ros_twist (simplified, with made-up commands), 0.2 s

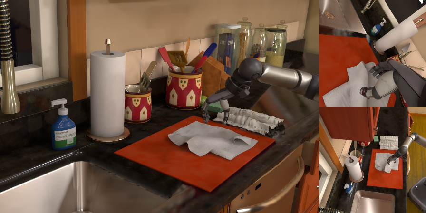R 439 -393 1033, -5 -1 -100, 88 -47 -4, 44, tips 12 11 105, 18 67 105, 3 68 105, -10 68 102. Camera 818 771 1487, -16 -93 -33, -99 15 5

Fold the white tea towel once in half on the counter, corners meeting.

twist: {linear: {x: 0.064, y: 0.017, z: -0.022}, angular: {x: -0.01, y: -0.08, z: -0.66}}
gripper: {position: 0.044}
thumb: {thumb_x: 0.000, thumb_y: 0.000, thumb_z: 0.000}
index: {index_x: 0.000, index_y: 0.000, index_z: 0.000}
middle: {middle_x: 0.000, middle_y: 0.000, middle_z: 0.000}
ring: {ring_x: 0.000, ring_y: 0.000, ring_z: 0.000}
